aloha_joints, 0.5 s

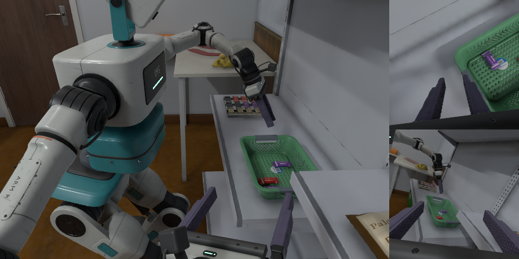R joints -18 65 28 94 -29 81 -95, 399 -338 250, 30 95 -7, 92 -27 27, 128. L joints 101 62 -104 120 -111 64 52, 508 240 111, 47 -10 -88, -21 -98 0, 38. Torso joints 205. Base. Camera 364 -694 589, -14 86 -50, 99 16 -1
[1.756, 1.084, -1.823, 2.101, -1.932, 1.121, 0.907, 0.30, -0.309, 1.134, 0.489, 1.647, -0.508, 1.410, -1.663, 1.00, 0.205, 0.000, 0.000, 0.000]

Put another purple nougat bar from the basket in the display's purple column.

[1.648, 0.601, -1.794, 1.935, -2.144, 1.335, 1.556, 0.30, -0.310, 1.133, 0.489, 1.647, -0.508, 1.410, -1.664, 1.00, 0.205, 0.000, 0.000, 0.000]
